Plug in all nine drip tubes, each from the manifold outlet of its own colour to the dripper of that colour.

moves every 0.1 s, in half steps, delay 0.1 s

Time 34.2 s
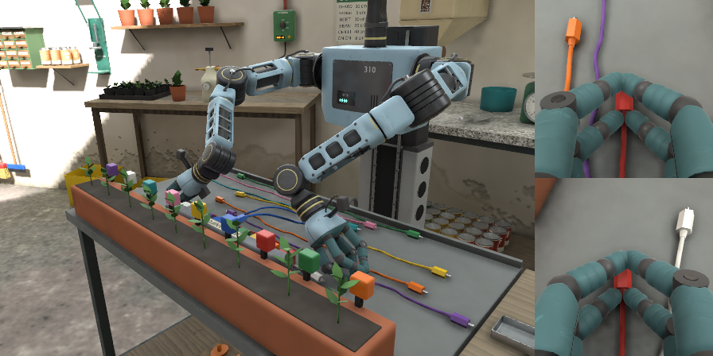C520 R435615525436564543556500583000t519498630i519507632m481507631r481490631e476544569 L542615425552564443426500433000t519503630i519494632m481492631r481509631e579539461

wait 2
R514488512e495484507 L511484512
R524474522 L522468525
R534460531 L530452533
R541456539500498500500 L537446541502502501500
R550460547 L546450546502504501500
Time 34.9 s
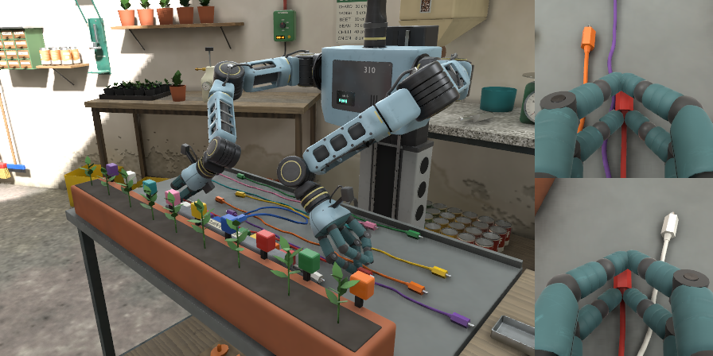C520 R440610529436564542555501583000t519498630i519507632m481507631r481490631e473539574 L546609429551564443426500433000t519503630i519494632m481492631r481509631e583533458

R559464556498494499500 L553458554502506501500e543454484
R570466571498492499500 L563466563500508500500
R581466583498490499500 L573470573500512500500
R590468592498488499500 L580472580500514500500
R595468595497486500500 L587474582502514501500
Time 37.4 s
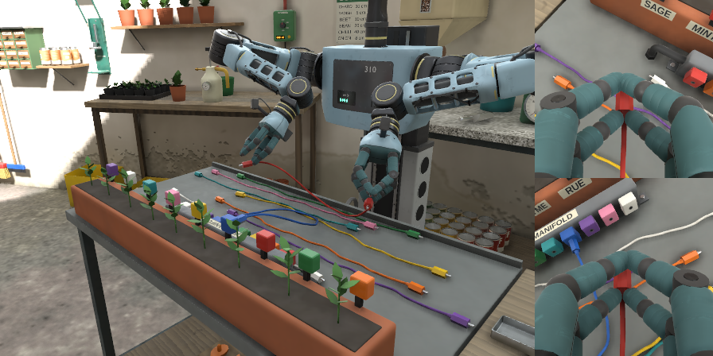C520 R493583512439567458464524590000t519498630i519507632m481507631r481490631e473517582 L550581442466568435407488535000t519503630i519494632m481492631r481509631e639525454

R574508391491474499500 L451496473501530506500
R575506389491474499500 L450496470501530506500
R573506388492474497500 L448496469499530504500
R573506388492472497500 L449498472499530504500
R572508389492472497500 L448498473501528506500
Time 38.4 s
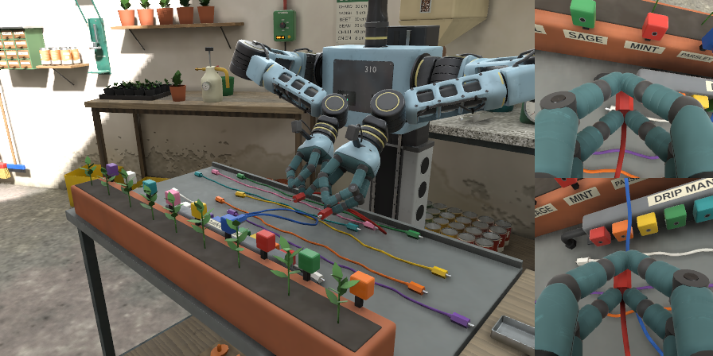C520 R521589464459562433436533570000t519498630i519507632m481507631r481490631e492526550 L528582430441567454428483567000t519503630i519494632m481492631r481509631e634527452

R511574425497492498500 L428522484500512503500
R500580437 L432526492
R495576448 L445524496
R496562461 L457518499
R497540476 L473510501
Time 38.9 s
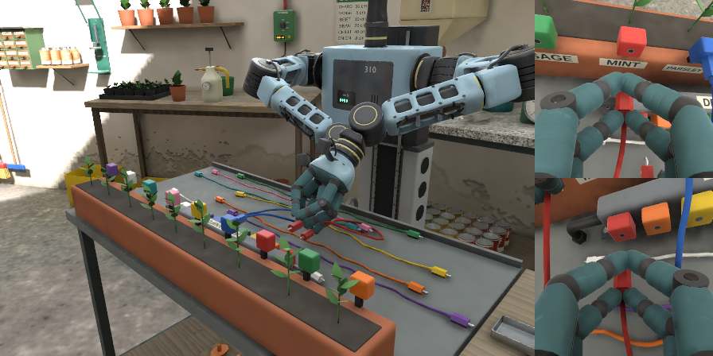C520 R522603451462562432434534567000t519498630i519507632m481507631r481490631e499536545 L516586428438566457432482571000t519503630i519494632m481492631r481509631e624526450

hold
hold
hold
hold
hold
R489500495499500502500 L492500494498498499500
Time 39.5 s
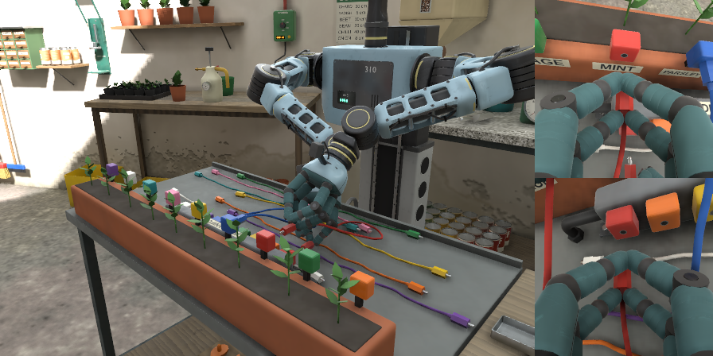C520 R522607449462562431434534567000t519498630i519507632m481507631r481490631e502540543 L513587428438566457432482571000t519503630i519494632m481492631r481509631e620527450

R480498486 L484498489
R477498481 L480498483
R477498481 L478498482
R480498483 L480498483
R481498485 L481498485
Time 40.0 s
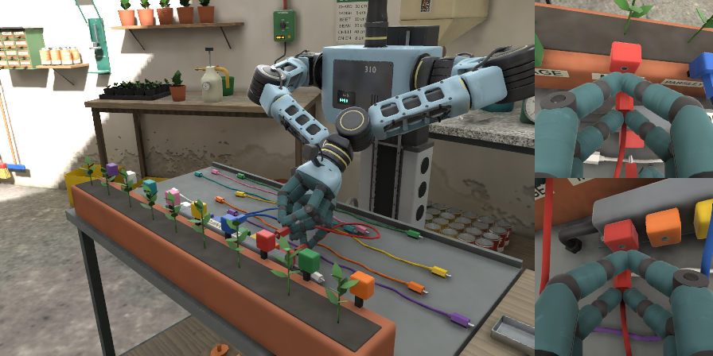C520 R517607445462561431434534567000t519498630i519507632m481507631r481490631e502541543 L509587424439566456431483570000t519503630i519494632m481492631r481509631e616527450

R483500483 L481500485
R483502483 L481502485e474496502
R479504481 L480502483
R476504478 L478504480
R473506476 L474506477
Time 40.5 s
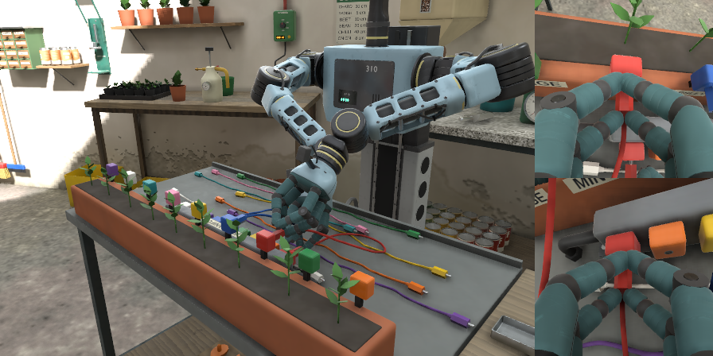C520 R516607443462562431434534567000t519498630i519507632m481507631r481490631e504543542 L507587422439566457431483570000t519503630i519494632m481492630r481509631e612526450

R471506475 L474506474
R471506475
R479506481r500547453
R484504489 L486504488
R491500496 L493502495
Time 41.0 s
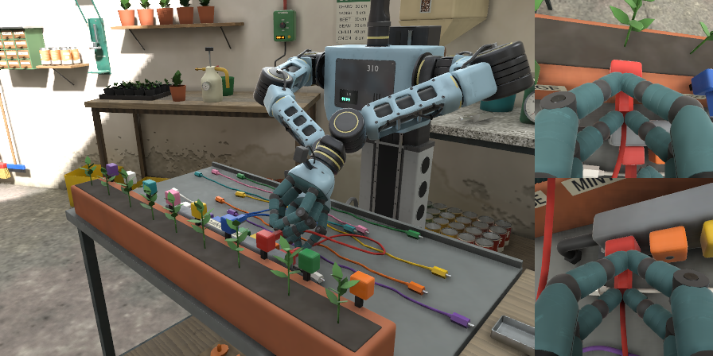C520 R515607442462562431434534567000t519498630i519507632m481507631r481491631e504543542 L507587421439567457431483570000t519503630i519494632m481492630r481509631e610526451

R498498503m500454452 L500500503
R501498508 L507498507
R503498509 L506498509
hold
hold
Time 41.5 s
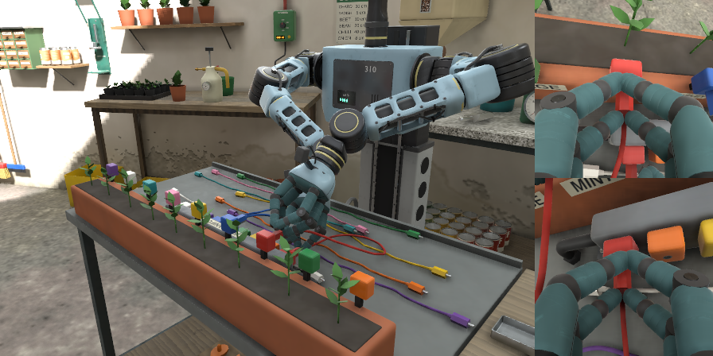C520 R515607442462562431434534567000t519498630i519507632m481507631r481490631e503542543 L507587422439566457431483570000t519503630i519494632m481492630r481509631e613526450

hold
hold
hold
R500498503t500529477i500456457m500457459r500544460 L502498504t500471477i500544456m500543460r500457460
Rt500510491i500475481m500476482r500526482 L500498503t500489491i500525481m500524483r500475483
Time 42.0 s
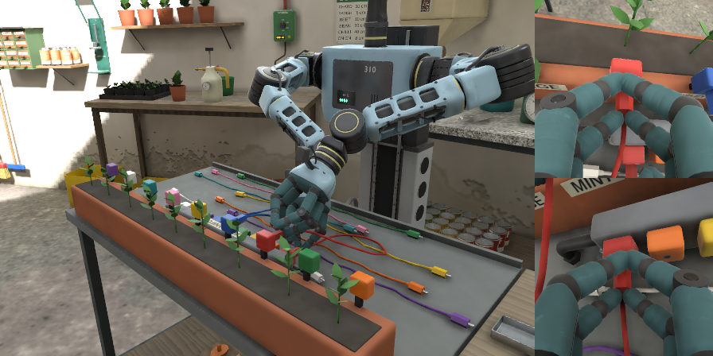C520 R515607443461561431434534567000t519498630i519507632m481507631r481490631e503542543 L507587422439566456431483570000t519503630i519494632m481492630r481509631e613526450

R500498503t500485500i500506497m500507498r500496498 Lt500514500i500493497m500494498r500505498
R503496507t500477501i500520500m500519500r500484500 L504496505t500522501i500479500m500482500r500517500
R510484521t500480502m500521501r500481501 L517482514m500479501r500520501
R519468535m500516501r500485501 L529468525m500484502
R525456544m500506500r500494500 L536462532m500494501r500506501
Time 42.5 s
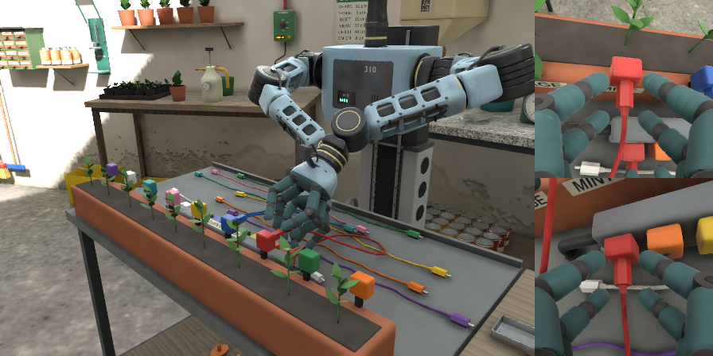C520 R516605445462561431434534567032t519475631i519523631m481525631r481475631e501540543 L509585423439566456431483570032t519525631i519476631m481474631r481526631e616525450

R530444545500502500500m500501500r500499500 L535464534498498499500
R536424542502506501500 L533470533498494499500r500499500
R538408544503510500500 L533476533498488499500e524484504
R523412562504518501500 L549484532500478497500
R503428587507524500500 L567492530500470497500
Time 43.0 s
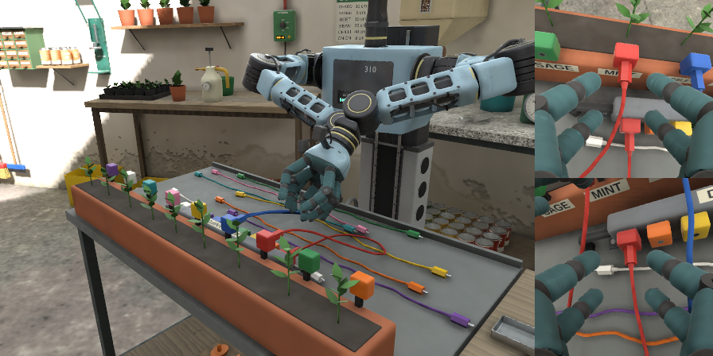C520 R523590454458562433437534570036t519474631i519526631m481527631r481473631e498531545 L517579429442566452427483566035t519526631i519474631m481473631r481527631e623523451

R479454607509532501500 L580500524499462494500
R460476616510536502500 L584506519499458494500
R450492621512538504500 L587510515499456494500
R444500622513540502500 L590512514499454494500
R443504624513540502500 L591512512500454493500
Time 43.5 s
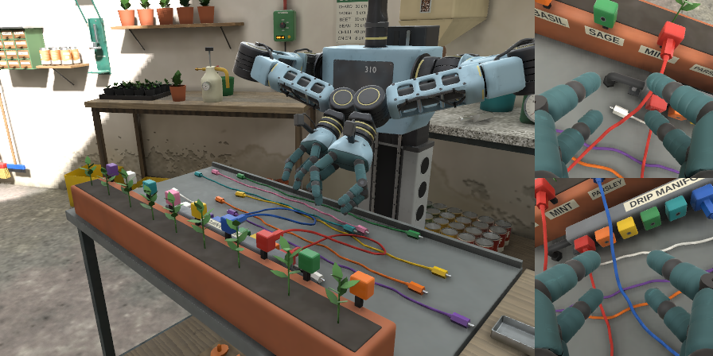C520 R516585477444565449455528585036t519474631i519526631m481527631r481473631e491525552 L535580433459567438411486543036t519526631i519474631m481473631r481527631e629524451

R443504624512540504500 L593512514500452493500
R443504624512540504500 L593512514499454492500e510500502
R444502622512540504500e472480537 L593512514499452492500
R444502622513540502500e481454538 L592512511497452493500
R444502622513540502500e487440540 L592512511499452494500
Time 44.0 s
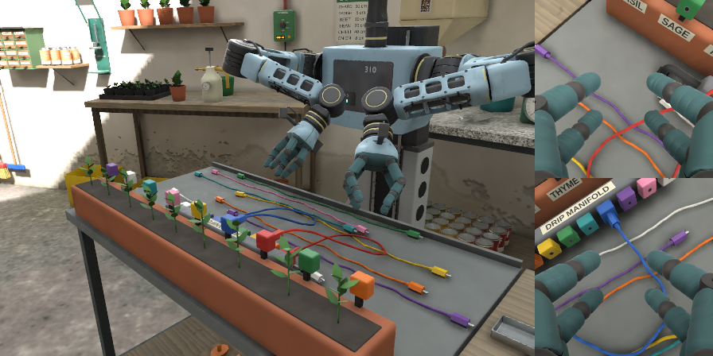C520 R504586503432568471480521596036t519474631i519526631m481527631r481473631e484522561 L554583434485568428401490512036t519526631i519474631m481473631r481527631e633525452

R443504624513542502500e490436542 L592512511499454494500
R443504624513542502500e484454547 L591512512500454493500
R444506619513542502500e484462547 L585516511499452492500
R447512612513542502500e489470541 L578520510499452492500
R454520590513542502500e491486523 L564526506499450492500
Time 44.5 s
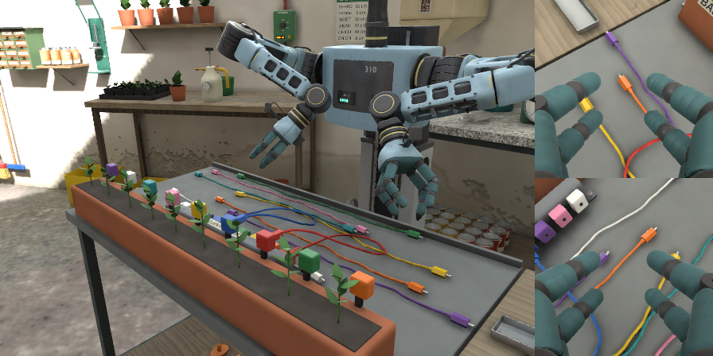C520 R493587528427568496507513599036t519474631i519526631m481527631r481473631e481511570 L573586436511567427402494479036t519526631i519474631m481473631r481527631e636527452

R465530568513542502500 L551534504499452492500
R476540542513542502500 L533544501499452494500
R482548522513540502500 L518550498499452494500
R488556506510540502500 L505556496499452494500
R491558499510538502500 L498556496499452494500
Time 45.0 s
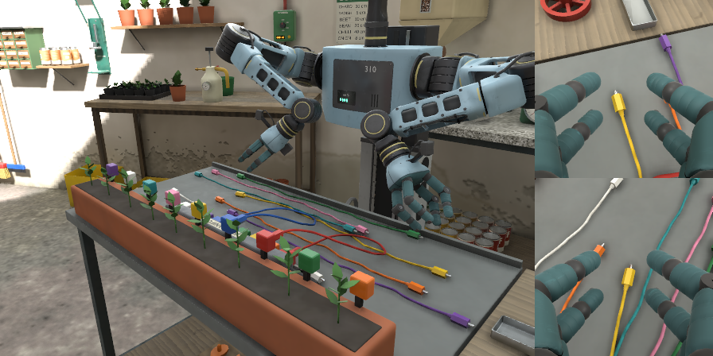C520 R488594537429567521533505594036t519474631i519526631m481527631r481473631e480514569 L581594436536566434413497450036t519526631i519474631m481473631r481527631e630529451

R493552495509534501500 L494552498499458494500
R495542497507528500500 L494542498501466496500
R498526499 L496526502500480497500
hold
R500504503500502500500 L500502503
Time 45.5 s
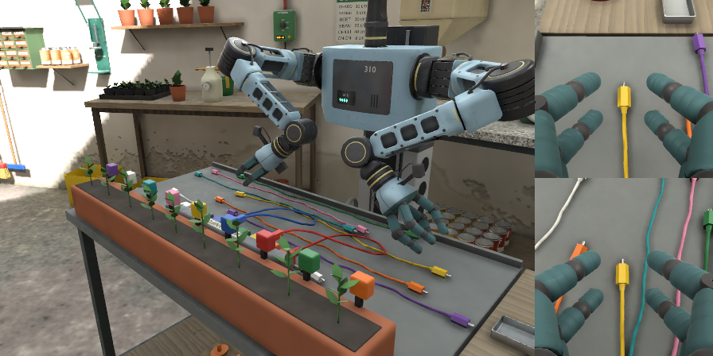C520 R487603536434564539551500586036t519474631i519526631m481527631r481473631e482524562 L580603435554564445429500430036t519526631i519474631m481473631r481527631e617534449

hold
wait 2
R500498503
R499500504t500505500i500495500m500496500r500505500 L502500501t500496500i500505500m500505500r500495500
R494512505 L505510496
R485526507i500495500m500496500 L509524491t500496500i500505500m500505500r500495500
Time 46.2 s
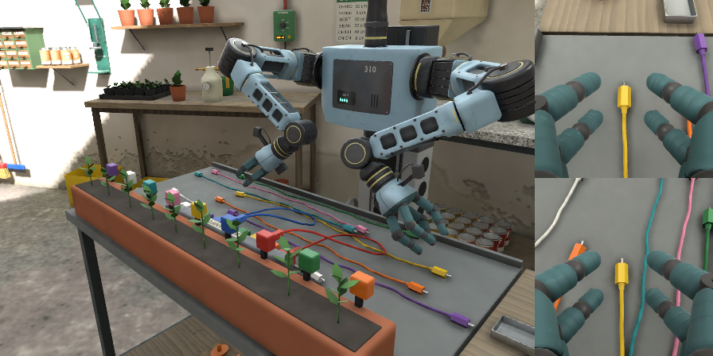C520 R487604537435564540552500585031t519476631i519524631m481525631r481476631e481524562 L580604435554564445429500430032t519524631i519476631m481475631r481524631e617534449

R480538508t500504500i500495500m500496500r500505500 L511538488t500496500i500505500m500505500r500495500
R479544510t500504500i500495500m500496500 L512544486502500501500t500496500i500505500m500505500r500495500
R483542510499498502500t500504500i500495500m500496500r500504500 L510542490t500496500i500505500m500505500r500495500
R489536509t500504500i500495500m500496500r500505500 L509536494t500496500i500505500m500505500r500495500
R494526505t500504500i500495500m500496500 L506526499t500496500i500505500m500505500r500495500
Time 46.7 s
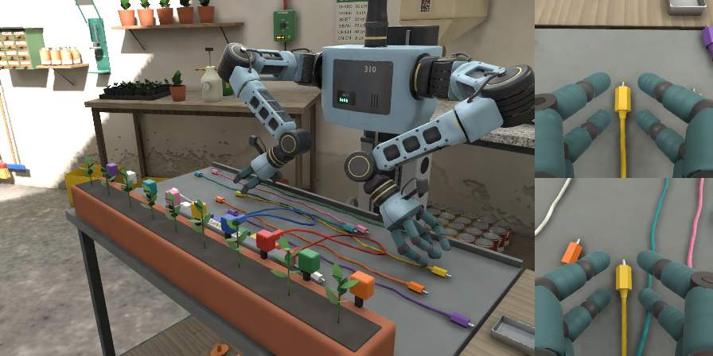C520 R483611538434564540552500585019t519482631i519517631m481520631r481481631e481528562 L582611432554564446429500430019t519518631i519482631m481482631r481518631e617537449

R498518503t500504500i500495500m500496500r500504500 L502518501t500496500i500505500m500505500r500495500
R499510502t500504500i500495500m500496500r500504500 Lt500496500i500505500m500505500r500495500
Rt500504500i500495500m500496500r500504500 Lt500496500i500505500m500505500r500495500
Rt500504500i500495500m500496500r500504500 Lt500496500i500505500m500505500r500495500
Rt500504500i500495500m500496500r500504500 Lt500496500i500505500m500505500r500495500
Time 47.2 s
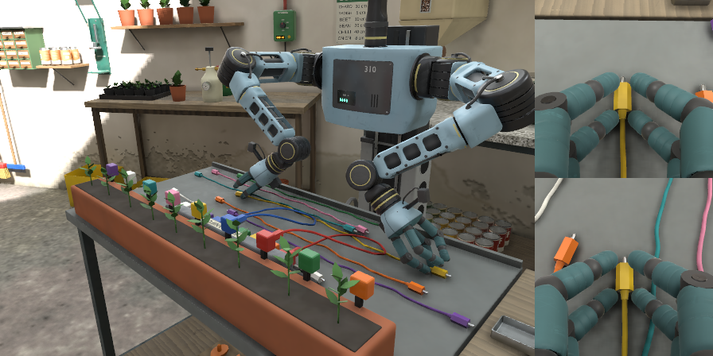C520 R482615538434564539551500586006t519488631i519510631m481514631r481487631e481530562 L582615432554565446429500430006t519512631i519490631m481489631r481511631e617539449

Rt500504500i500495500m500496500r500505500 Lt500496500i500505500m500503500r500499500
Rt500505500m500496500 Lt500496500i500505500m500501499
Rt500503500i500499500m500501500r500501500 Lt500496500i500505500r500500499
Rt500510495i500484492m500485493r500515493 Lt500495500i500506499
R500500503t500522486i500466476m500467479r500533478 L502500501t500494500i500506499
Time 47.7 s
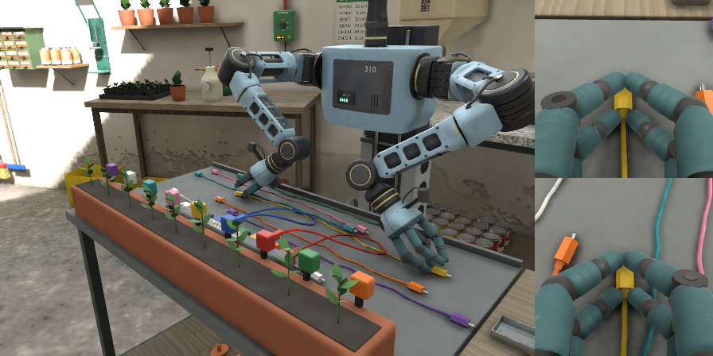C520 R482615538434564539551501586000t519493631i519507632m481511631r481491631e481530562 L582615432553565446429500430000t519507632i519494632m481489631r481510631e617539449

Rt500532475i500455456m500455460r500545459 Lt500493499
Rt500533473i500454450m500453454r500546453 Lt500489494i500518491m500515494r500485494
Lt500476484i500537473m500533479r500467479
Lt500466473i500549452m500545460r500455460
Rt500531475 Lt500464470i500550445m500548453r500453453
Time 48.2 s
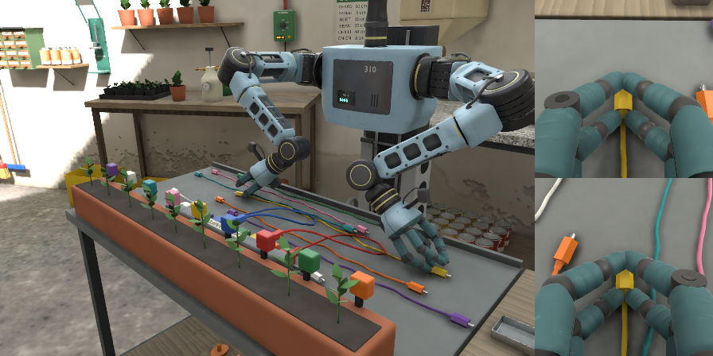C520 R482615538434564539551501586000t519497629i519505631m481509630r481493631e481530562 L583615432553565446429500430000t519504631i519495633m481491631r481508631e617539449

Lm500548453
Lt500466471i500550444m500547452
R502488501 L500488503
R505468503 L501468506
R507446505 L503446509t500467472
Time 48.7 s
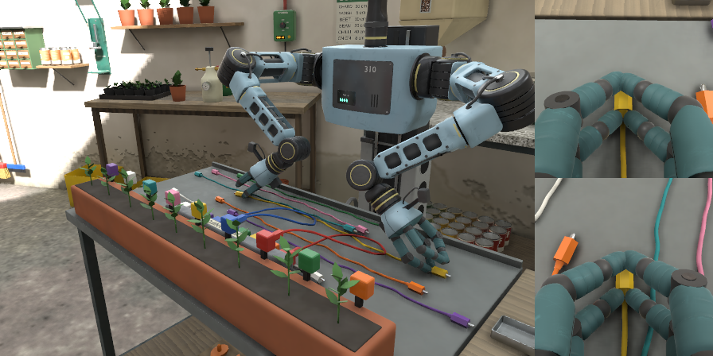C520 R482614538434564539551500586000t519497629i519505631m481509630r481493631e481529562 L583614432553565446429500430000t519502630i519494633m481491631r481508631e617538449

R509434509 L505432511
R515432513500496500500 L513430519498506499500
R524436522500488500500 L524434532498516499500e543472505
R533442530501478498500e501454520 L537442545500526500500e558474508
R538448536501470498500 L544448553501536498500
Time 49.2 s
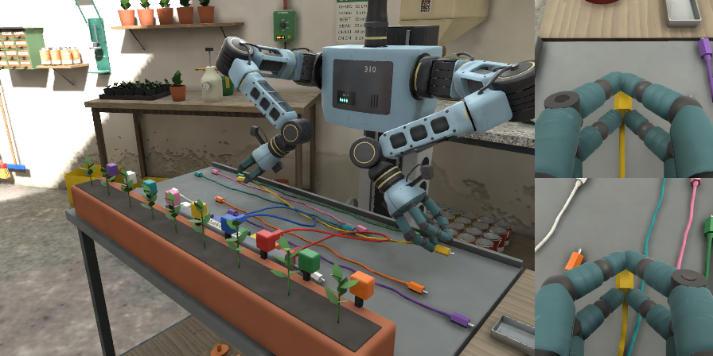C520 R485602540433564537549501587000t519497629i519505631m481509630r481492631e480522565 L584602435551565444426500432000t519502630i519494633m481491631r481508631e623534449

R534454528501464498500 L536454550501542498500
R522458513500462500500r500546452 L515458535500546497500
R507462493500462500500 L484460513498546499500
R496464478501462498500 L457462492498546499500
R488464468501460498500 L442462479500548500500
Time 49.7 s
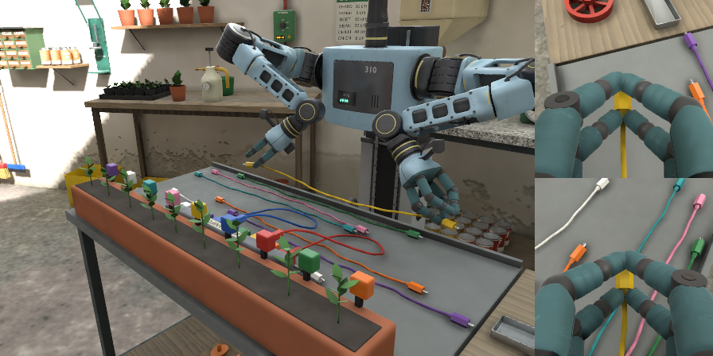C520 R491592543426565517523500597000t519497629i519505631m481509630r481492631e480512571 L588592442530565430408500460000t519502630i519494633m481491631r481508631e637530452

R485464463501460498500 L436464477500548500500
R485464458500460500500 L433464480500548500500
R485466451500460500500 L431466486500548500500
R486470444500460500500 L429470494500550500500
R486474436500460500500 L423474505500550500500
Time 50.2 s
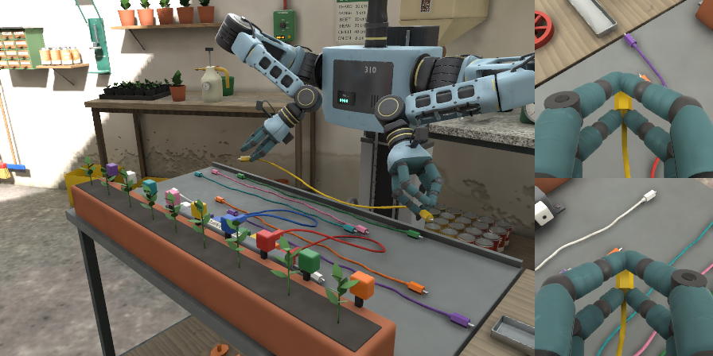C520 R488585534425566499497499600000t519497629i519505631m481509630r481492631e480507576 L575586438508565424401500490000t519502630i519494633m481491631r481508631e639528453

R491478425498460499500 L415482524499548502500e473478493
R494482411498460499500 L408492545499548502500e446472489
R496488397498462499500 L404500565500546500500
R497494388498462499500 L402506581500546500500
R500496385498464499500 L402510585502544501500
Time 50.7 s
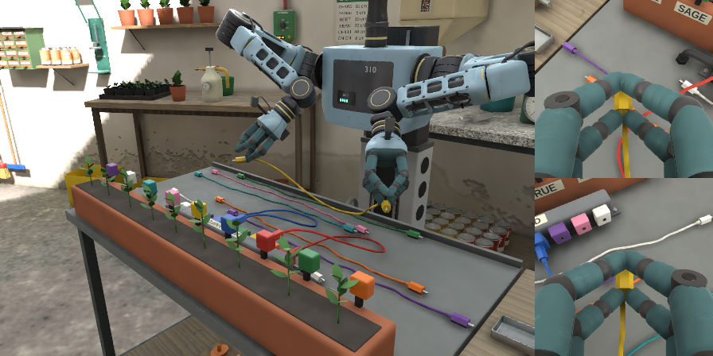C520 R486581515429566476467499595000t519497629i519505631m481509630r481492631e481505576 L555582445480564426404501527000t519502630i519494633m481492631r481508631e628523452

R501496384498464499500 L399510586502544501500
R501496386498464499500e513510468 L395510581502542501500e404486501
R501498386498464499500e513512468 L391510573502542501500e405488507
R499498390498464499500e513516468 L385514566502542501500e408494509
R496500390497466498500 L384522558503540500500e414504511
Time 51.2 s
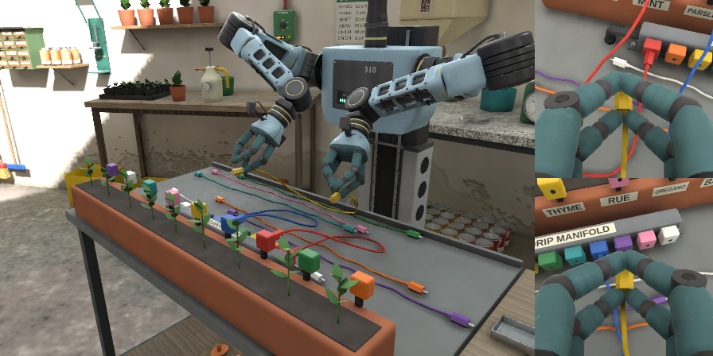C520 R485580490438567460445499583000t519497629i519505631m481509630r481492631e484508568 L533584461459565436416501554000t519502630i519494633m481492631r481508631e608520452

R490506398497470498500 L391536544503536500500e424512511
R482514410498476499500 L405554524502528501500
R477522425498484499500 L424570503502520501500
R471528443 L443584487
R471528458498496499500 L460584477
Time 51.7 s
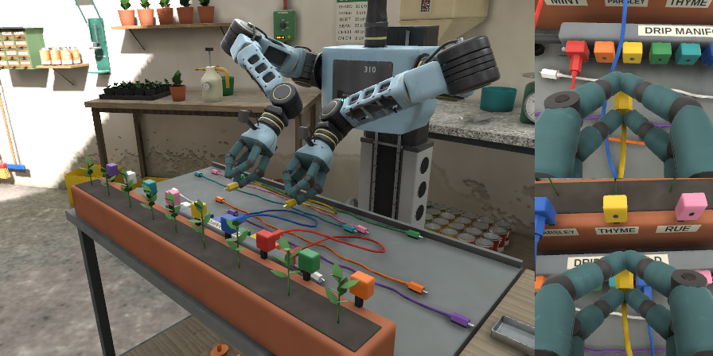C520 R482583470446567449431500572000t519497629i519505631m481509630r481492631e486514562 L512594467447565446429501571000t519502630i519494633m481492631r481508631e594526454

R473526472 L471574475
R481518482 L481554482
L490530490
hold
hold
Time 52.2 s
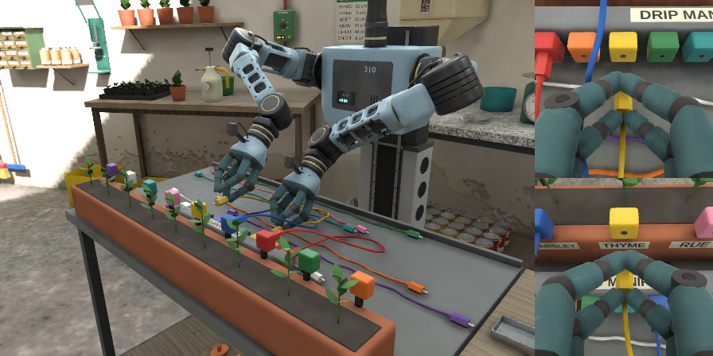C520 R477587464447567448430500572000t519497629i519505631m481509630r481492631e486518559 L507606463446565447430501572000t519502630i519494633m481492631r481508631e591532455

R500500503
hold
R499500502 L500500500
R493498495 L493500493500500503500
R486498488499500502500 L486500485
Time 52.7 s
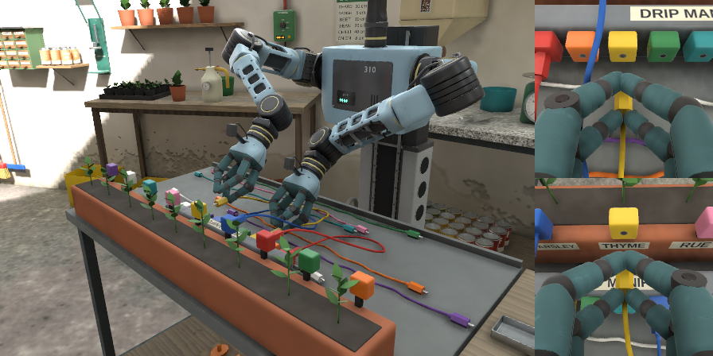C520 R477587464447567448430500572000t519497629i519505631m481509630r481492631e486518559 L507607463446565447430500572000t519502630i519494633m481492631r481508631e591532455

R481498482 L482498480
R479500481 L480498479
R481500482 L481500482
R483500483 L483500483
R484500484 L481502485e489496505
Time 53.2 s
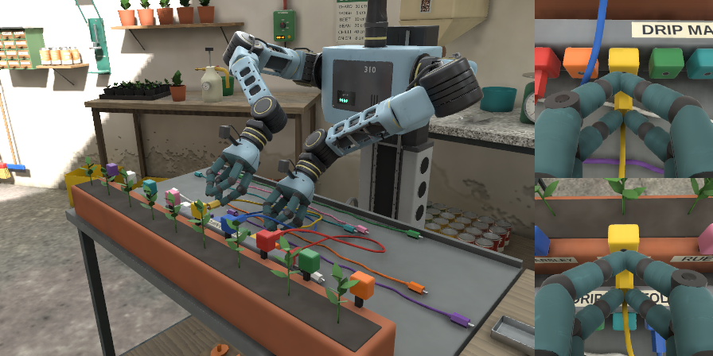C520 R473587460447567448430500572000t519497629i519505631m481509630r481492631e487520558 L503607458445565447430500572000t519502630i519494633m481492631r481508631e590533455

R483500483 L483502483
R480502483 L481502482
R476504478 L477504477
R474506477 L476504476
R473506476 L475506473m500547453
